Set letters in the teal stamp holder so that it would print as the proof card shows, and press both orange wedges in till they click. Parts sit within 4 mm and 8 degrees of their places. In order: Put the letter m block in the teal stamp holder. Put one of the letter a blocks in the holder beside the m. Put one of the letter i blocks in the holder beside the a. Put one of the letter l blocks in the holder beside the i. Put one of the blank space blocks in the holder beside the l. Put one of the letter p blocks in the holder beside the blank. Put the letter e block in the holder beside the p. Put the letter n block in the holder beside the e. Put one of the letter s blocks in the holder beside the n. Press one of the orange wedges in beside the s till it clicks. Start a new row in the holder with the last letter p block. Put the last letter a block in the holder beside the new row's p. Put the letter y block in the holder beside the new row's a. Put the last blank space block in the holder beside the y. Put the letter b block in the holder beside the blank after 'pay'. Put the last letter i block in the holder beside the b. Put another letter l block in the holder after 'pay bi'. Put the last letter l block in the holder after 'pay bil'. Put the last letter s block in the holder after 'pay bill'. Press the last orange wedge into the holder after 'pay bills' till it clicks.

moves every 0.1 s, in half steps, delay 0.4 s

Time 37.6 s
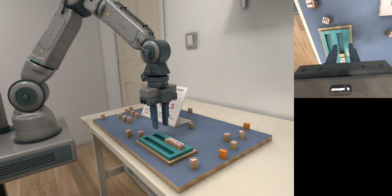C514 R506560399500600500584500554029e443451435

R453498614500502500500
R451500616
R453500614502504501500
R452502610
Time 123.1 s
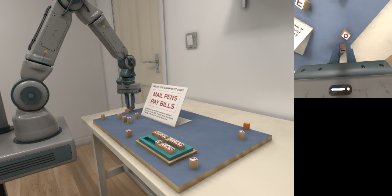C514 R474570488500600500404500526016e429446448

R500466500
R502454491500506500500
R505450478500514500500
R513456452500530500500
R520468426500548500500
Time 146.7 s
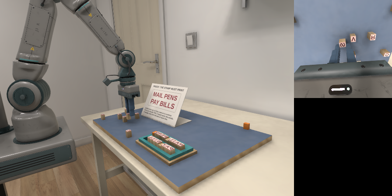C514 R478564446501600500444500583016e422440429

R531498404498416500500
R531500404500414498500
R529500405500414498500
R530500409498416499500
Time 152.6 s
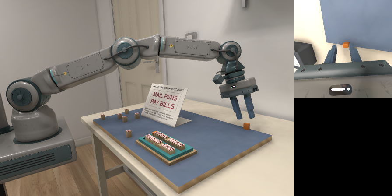C514 R582563409520595476440531574033e483502427

R500512500
R500506500500500500467
hold
hold
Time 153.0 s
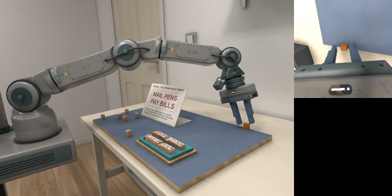C514 R582569410520595476439531573033e483503428

hold
R502502500
R502488500
R500468498
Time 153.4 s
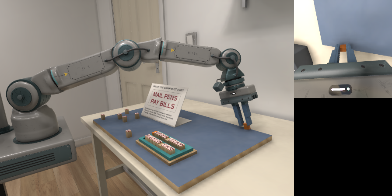C514 R582569410520595476439531573016e483503428

R489450496500504500500
R472446496502514501500
R443458493505530505500
R413470487508546506500
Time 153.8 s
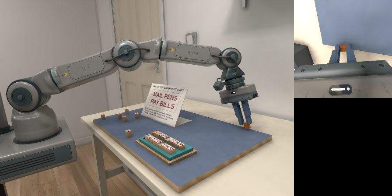C514 R582568410520595476439531573016e483503428

R390482485510556506500
R381492483510562506500e442408524
R379498483512564506500e443420519
R379498483513566503500
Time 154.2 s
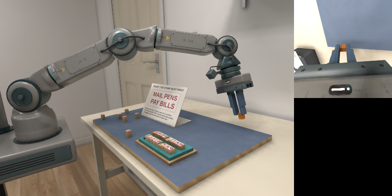C514 R574559408515596476450528582016e479493429

R379498483513566503500
R379498483513566501500
R381498484512564499500
R381498484512564497500
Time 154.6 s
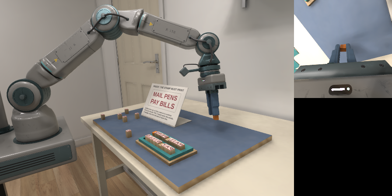C514 R550557405503598480490520597016e468473433

R383498484512566497500
R387500483509564496500
R395502483509558496500
R406508485507552494500
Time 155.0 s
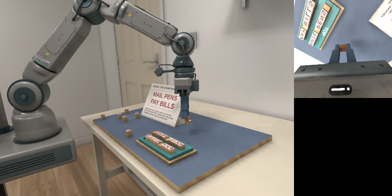C514 R525556402497599489535511593016e454459433

R428516490505542497500
R449522493503528497500
R474526496502514500500
R491526496
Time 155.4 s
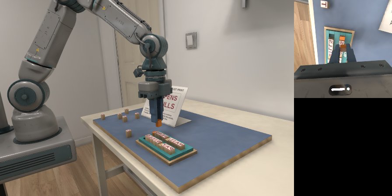C514 R502557398498600498572503569016e440448431

R500518500
R502510500
hold
hold
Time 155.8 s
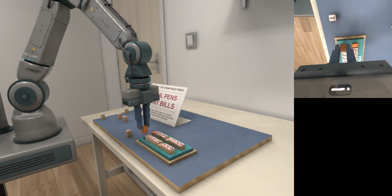C514 R493561397500600500583500555016e434445429

hold
hold
R501500498497500505500
R504502493494500510500
R506506492494500510500
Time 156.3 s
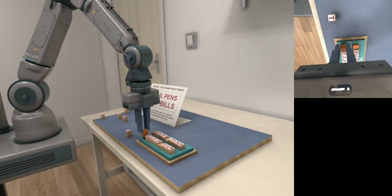C514 R493563397500600500583500555016e436446429

R503508493495500505500
R501508498
R500508500
R500510500
R500510500
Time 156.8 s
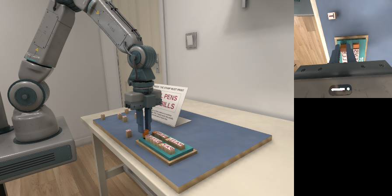C514 R494564396495600497583506555016e439448431

R500512500
R500512500
R500512500
R500510498
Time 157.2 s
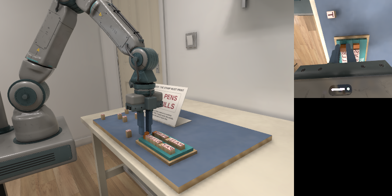C514 R494566396494600496583507555016e441449432

R500514498
R500518498
R500520498
R500524498
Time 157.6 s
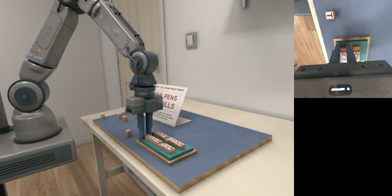C514 R494568396494600496583507555016e442449432

R500528498
R500530498
R502502500500500500500
R500502498
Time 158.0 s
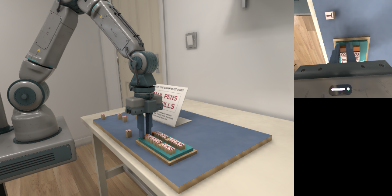C514 R494568396495600496583506555016e442450432

hold
R500502498
hold
hold
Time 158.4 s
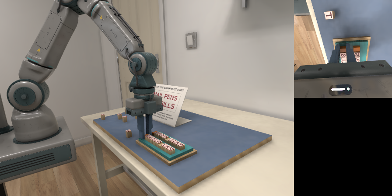C514 R494569396496600497583506555016e442450431

R500502498499500502510
R500502498499500502508
hold
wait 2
R500502498
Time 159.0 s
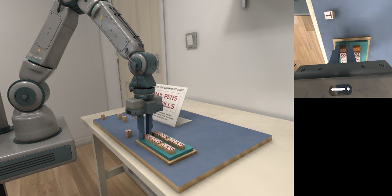C514 R494569396496600497583506555016e442450431

hold
R500490498
R500472498500500502526
R500442500
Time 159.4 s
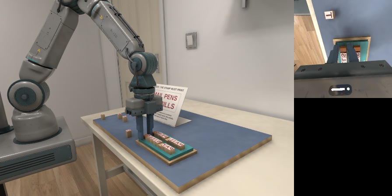C514 R494569396495600496583506555024e442450431

R500416500
R498406500
R498410500
R500430500
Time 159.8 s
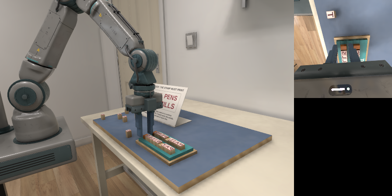C514 R494565396494600497583506555045e441449431

R500450500
R500472500
hold
hold
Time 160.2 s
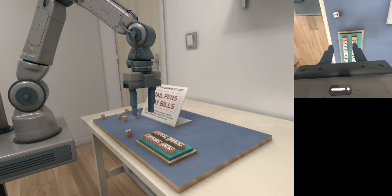C514 R494546396495600497583506555050e430443430

hold
hold
hold
hold
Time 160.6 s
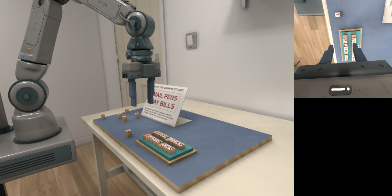C514 R494541396494600497583506555050e426441429

hold
hold
hold
hold
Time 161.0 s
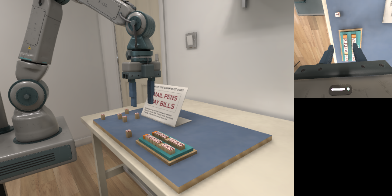C514 R494541396494600497583507555050e426441429

hold
hold
hold
hold
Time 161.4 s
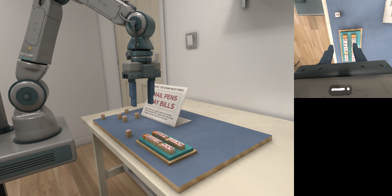C514 R494541396494600497583507555050e426441429

done
